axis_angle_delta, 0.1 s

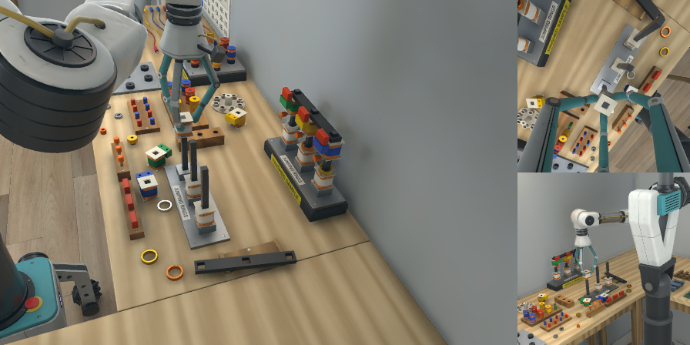R 504 -151 157, -3 2 -100, -100 9 3, 33, tips 0 -18 199, 22 13 199, -21 12 199. Base. Camera 285 -829 630, 39 65 -65, 89 -45 8

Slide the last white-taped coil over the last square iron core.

position: 0.0 0.1 -5.6; rotation: 0.22 -0.89 0.39 0.1; gripper: 1.8; thumb: 0.0 0.2 -0.1; index: -0.8 -0.2 -0.2; middle: 0.8 -0.3 -0.2
base: 0.0 0.0 0.0
